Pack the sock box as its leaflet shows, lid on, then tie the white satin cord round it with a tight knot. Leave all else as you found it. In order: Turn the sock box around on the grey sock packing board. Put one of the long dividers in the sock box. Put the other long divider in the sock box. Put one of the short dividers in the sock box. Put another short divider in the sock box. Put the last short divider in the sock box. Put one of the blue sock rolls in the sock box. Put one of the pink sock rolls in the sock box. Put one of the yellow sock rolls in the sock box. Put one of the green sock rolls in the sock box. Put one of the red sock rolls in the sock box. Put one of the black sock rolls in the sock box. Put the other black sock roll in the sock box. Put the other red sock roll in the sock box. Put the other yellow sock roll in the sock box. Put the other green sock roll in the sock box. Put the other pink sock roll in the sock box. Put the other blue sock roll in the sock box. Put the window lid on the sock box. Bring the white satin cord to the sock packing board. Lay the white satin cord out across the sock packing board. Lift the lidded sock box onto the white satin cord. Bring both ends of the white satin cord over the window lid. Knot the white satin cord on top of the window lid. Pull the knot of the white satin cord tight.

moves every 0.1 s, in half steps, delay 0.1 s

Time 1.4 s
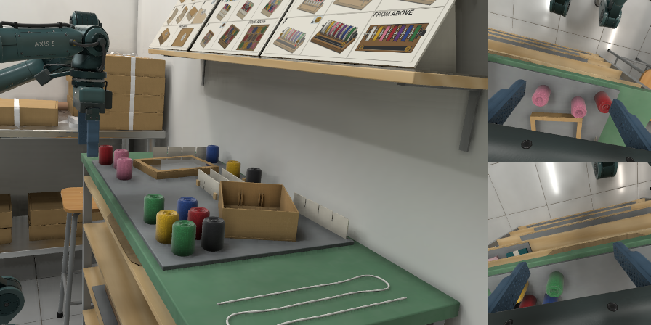C513 R427557479500600500454500589109e381512420 L396544557501600500454501589110e355517614

R500472500e500472500 L500472500e500470500
R500460500e500460500 L500460500e500460500
R500450500e498454502 L500450500e500454498
R500446500e498452502 L500446500e499452496
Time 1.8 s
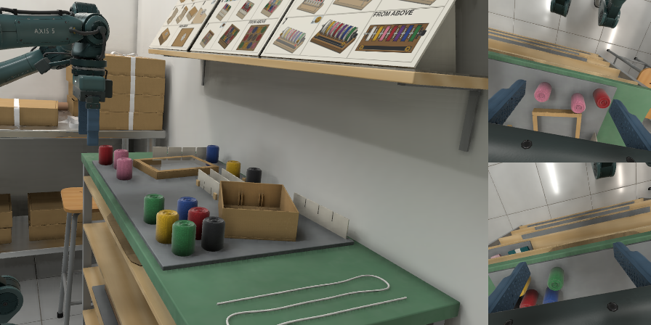C513 R427550479500600501454500589109e381507420 L396537557501600500454501589110e355512614

R500454500e500456500 L500454500e500456498
R500458500e500458500 L500460500e500458500
R500460500e500460500 L500460500e500460500
R500460500e500460500 L500458500e500460500
